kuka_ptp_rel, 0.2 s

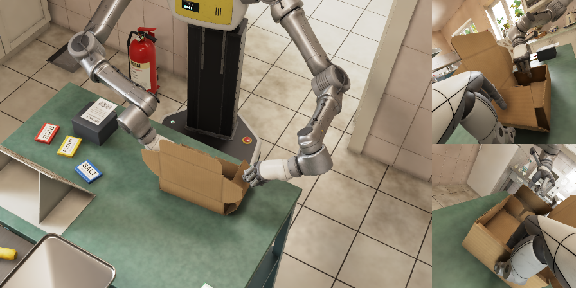R joints 60 26 -61 83 84 -55 -32, 649 58 864, 1 7 -100, 3 100 7, 0, tips 17 39 133, 18 60 133, 7 49 65, -11 46 60. L joints 36 51 -16 75 109 -77 -51, 664 340 922, -6 -41 -91, -45 83 -34, 21, tips 14 -24 133, 17 -75 134, 7 -47 78, -11 -43 70. Torso joints 754. Base. Camera 1778 466 2362, -64 -15 -75, -28 96 5

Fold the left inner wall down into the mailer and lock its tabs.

L: PTP_REL {A1 3.40, A2 -2.60, A3 0.24, A4 -5.57, A5 2.09, A6 -6.11, A7 -8.38}
L: GRIP(32.8)
L: SET_thumb({thumb_x -0.3, thumb_y -0.2, thumb_z 1.4})
L: SET_index({index_x -0.4, index_y -1.9, index_z -0.1})
